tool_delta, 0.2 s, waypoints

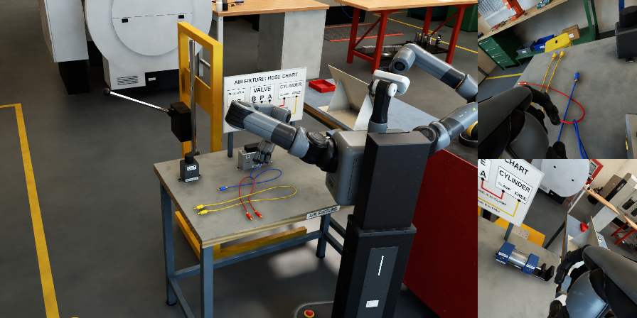R 610 708 1885, -4 100 -2, -21 2 98, 12, tips 17 26 107, 26 67 109, 6 44 75, -13 40 67. L 125 986 1804, -10 98 14, 43 -9 90, 12, tips 17 -26 108, 26 -66 109, 6 -43 75, -13 -40 67. Base. Camera 1070, 1 48 88, 100 -3 0

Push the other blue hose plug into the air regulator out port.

R501500500500500500501t500500500i500500500m500500499r500500500 L518471496506499470501t500500500i500500500m500500499r500500500 B500500500
